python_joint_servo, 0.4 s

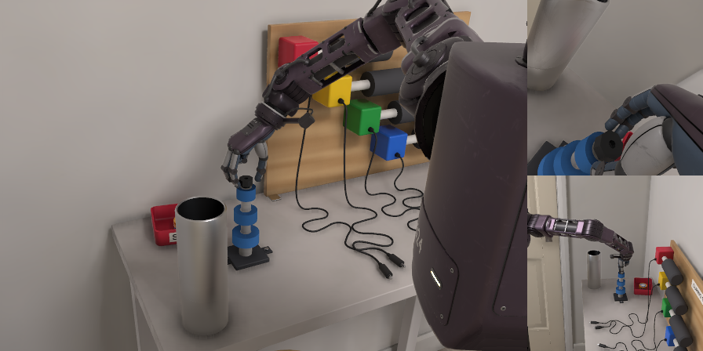R joints 39 103 -79 85 -26 37 97, 317 -522 186, 0 0 -100, 89 45 0, 33, tips 13 17 105, 20 62 106, 6 62 105, -8 34 55, -18 33 50. Torso joints 852. Base. Camera 255 379 642, 3 -89 -45, -100 -4 2
arm.servo_j([0.687, 1.791, -1.372, 1.490, -0.460, 0.643, 1.684])
arm.gripper.move(0.033)
arm.move_thumb(0.013, 0.017, 0.105)
arm.move_index(0.020, 0.062, 0.106)
arm.move_middle(0.006, 0.062, 0.105)
arm.move_ring(-0.008, 0.034, 0.055)
arm.move_little(-0.018, 0.033, 0.050)
torso.move(0.852)
base.move(0.000, 0.000, 0.000)

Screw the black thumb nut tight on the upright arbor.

arm.servo_j([0.723, 1.667, -1.296, 1.257, -0.557, 1.050, 1.398])
arm.move_thumb(0.013, 0.016, 0.105)
arm.move_little(-0.018, 0.033, 0.049)
